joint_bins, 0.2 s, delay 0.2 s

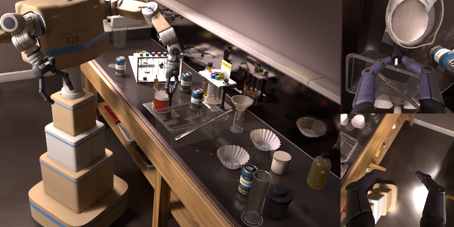R joints 102 81 -71 118 -83 3 -139, 416 -421 371, 54 17 -82, 3 -98 -18, 84, tips 0 -51 146, 0 50 146. L joints 97 6 -127 50 -65 27 46, 514 219 169, 1 0 -100, 3 100 0, 19, tips 0 17 145, 0 -19 147. Torso joints 635. Base. Camera 1450 -1268 1059, -46 73 -50, 82 56 7

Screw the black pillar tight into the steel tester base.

128 128 128 128 128 128 129 171 128 128 128 128 128 128 128 128 126 129 130 129 46 8 128 128 128 128 128 128 128 128 128 128
